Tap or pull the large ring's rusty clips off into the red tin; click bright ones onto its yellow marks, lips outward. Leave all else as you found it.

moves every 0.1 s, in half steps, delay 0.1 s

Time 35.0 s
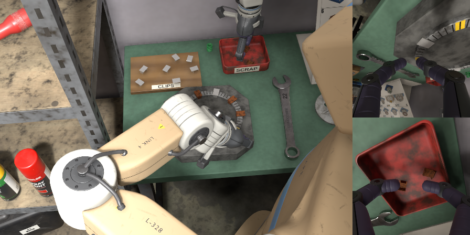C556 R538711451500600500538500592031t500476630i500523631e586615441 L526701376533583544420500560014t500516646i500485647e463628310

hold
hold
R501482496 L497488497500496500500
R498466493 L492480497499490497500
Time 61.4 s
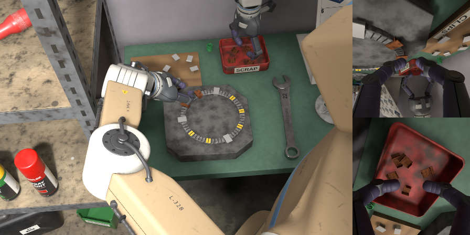C556 R538710450501600500549500413032t500476630i500524631e586618441 L496701410548574547437491578014t500515646i500485647e473630321

hold
R501486496
R498472493
R487458478
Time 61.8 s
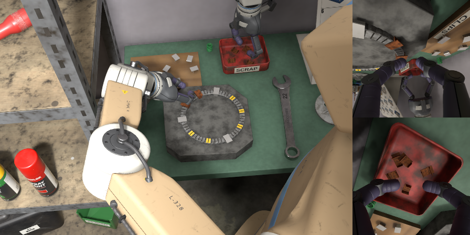C556 R538709450501600500549500413032t500476630i500524631e586618441 L496701411548574547437491578014t500515646i500485647e473630321

R470454459500502500500
R452466440
R438482424500502500500e435486464
R430494417500504500500e427486454
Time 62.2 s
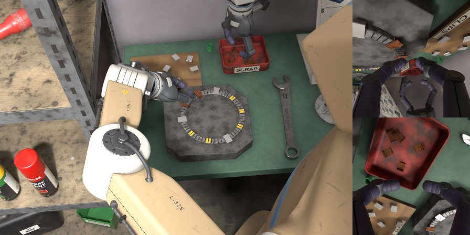C556 R528701438500600500548500412032t500476630i500524631e578613436 L496701410548574547437491578014t500515646i500485647e473630321

R430496417500504500500e425494449
R432496418500504500500e428502446 L501496496
R434498417499504502500
R439502422499504502500
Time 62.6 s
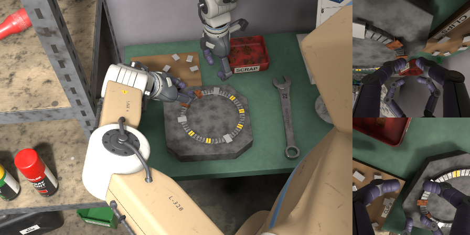C556 R514701423501600500545500411032t500476630i500524631e566612428 L496701410548574547438491578014t500515646i500485647e473630322

R447506434
R468514459
R488516481
R499510496
